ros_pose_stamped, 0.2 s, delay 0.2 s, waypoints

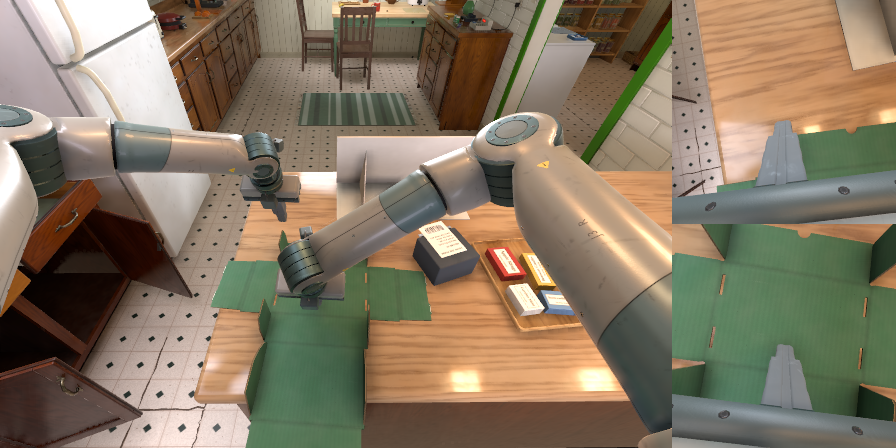R 523 78 34, 35 0 -94, 0 -100 0, 0. L 734 193 99, 34 0 -94, 1 -100 0, 0. Base. Camera 139 9 665, 71 5 -70, 7 -100 0
right_pose: {position: {x: 0.5225, y: 0.0783, z: 0.0342}, orientation: {x: 0.984, y: 0.002, z: 0.176, w: 0.000}}
right_gripper: {position: 0.0000}
left_pose: {position: {x: 0.7337, y: 0.1935, z: 0.0987}, orientation: {x: 0.985, y: 0.005, z: 0.175, w: 0.001}}
left_gripper: {position: 0.0000}
base: {forward: 0.0000, left: 0.0000, turn_left: 0.000}

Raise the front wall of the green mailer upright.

right_pose: {position: {x: 0.5230, y: 0.0772, z: 0.0333}, orientation: {x: 0.985, y: 0.002, z: 0.174, w: -0.001}}
right_gripper: {position: 0.0400}
left_pose: {position: {x: 0.7335, y: 0.1924, z: 0.0977}, orientation: {x: 0.985, y: 0.004, z: 0.175, w: 0.000}}
base: {forward: 0.0002, left: 0.0003, turn_left: 0.000}
